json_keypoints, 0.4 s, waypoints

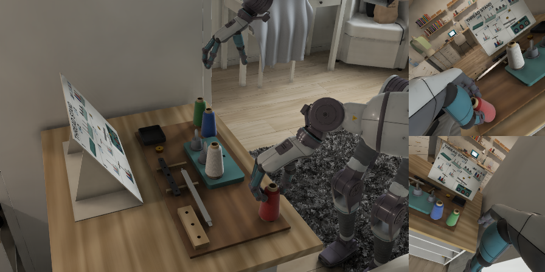R 437 -483 204, 1 0 -100, 92 -39 1, 119, tips 21 -14 152, 30 130 154, 6 130 155. L 720 76 102, 0 0 -100, -94 33 0, 34, tips 22 -30 153, 34 -83 154, 9 -85 154. Camera 1340 646 807, -49 -68 -54, -81 58 0
{"right": {"points": [436.0, -483.3, 323.5, 372.9, -456.0, 203.1, 500.7, -510.8, 203.9], "thumb": [21.3, -13.5, 151.9], "index": [29.9, 129.6, 153.6], "middle": [5.8, 130.3, 154.5]}, "left": {"points": [720.2, 76.1, 221.7, 694.8, 85.2, 101.7, 745.6, 67.4, 101.7], "thumb": [21.8, -30.0, 152.8], "index": [33.5, -83.5, 154.3], "middle": [9.1, -85.0, 154.4]}}

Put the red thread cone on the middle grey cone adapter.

{"right": {"points": [436.0, -483.2, 323.6, 373.0, -455.8, 203.2, 500.7, -510.7, 204.1], "thumb": [21.3, -13.4, 152.0], "index": [30.0, 129.5, 153.6], "middle": [5.7, 130.2, 154.5]}, "left": {"points": [720.4, 74.7, 243.8, 702.1, 81.4, 123.8, 738.7, 68.4, 123.8], "thumb": [22.3, -41.4, 150.9], "index": [32.7, -79.2, 153.5], "middle": [9.1, -77.9, 152.4]}}
